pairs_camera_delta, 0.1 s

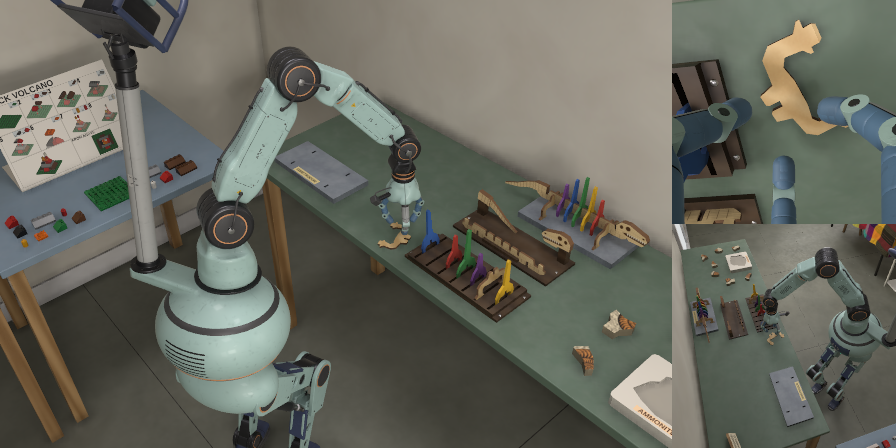R 180 -5 1938, 5 77 63, -6 -63 77, 52, tips 0 -34 146, 30 18 147, -29 17 147. Base. Camera 1282, -5 -77 -64

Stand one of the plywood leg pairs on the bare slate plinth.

position x=+0 y=+5 z=+4 rotation rx=+0.0 ry=+0.1 rz=+0.1 thumb thumb_x=+0 thumb_y=+0 thumb_z=+0 index index_x=+0 index_y=+0 index_z=+0 middle middle_x=+1 middle_y=+0 middle_z=-1 | base forward=+0 left=+0 turn_left=+0.0
